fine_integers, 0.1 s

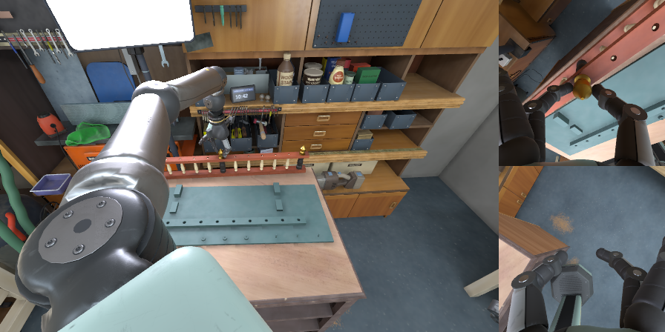R 533 -203 220, 43 -1 -90, -2 -100 0, 40, tips 0 -30 145, 23 102 129, 0 28 147, -23 103 129. L 500 679 136, 0 0 -100, 12 -99 0, 25, tips 0 23 145, 23 -99 132, 0 -20 147, -23 -102 129. Base. Head 48 42. Camera 112 64 705, 49 55 -67, 74 -67 0
53296,-20339,21976,30591,-219,6870,4010,0,-2965,14492,2303,10248,12911,0,2815,14661,-2303,10256,12911,50011,67881,13552,31340,1962,50,2511,0,2275,14475,2303,-9934,13209,0,-2006,14671,-2303,-10247,12896,0,0,0,8373,7339

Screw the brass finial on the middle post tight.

53303,-20322,21978,30590,-221,6870,4035,0,-2934,14489,2303,10255,12903,0,2893,14651,-2303,10303,12944,50037,67896,13607,31364,1277,33,921,0,2175,14475,2303,-10195,12935,0,-1806,14671,-2303,-10285,12858,-3,3,-3,8370,7340
